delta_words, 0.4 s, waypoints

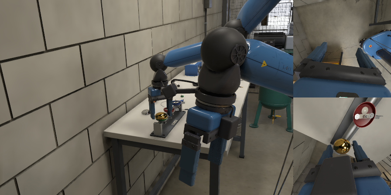R 37 439 1066, 0 100 0, 95 0 30, 66. L 90 295 444, -15 99 -1, 66 11 74, 94. Base. Camera 524, -2 32 95, 100 6 0

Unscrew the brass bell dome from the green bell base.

R right 0 cw 51 L right 0 B500500500
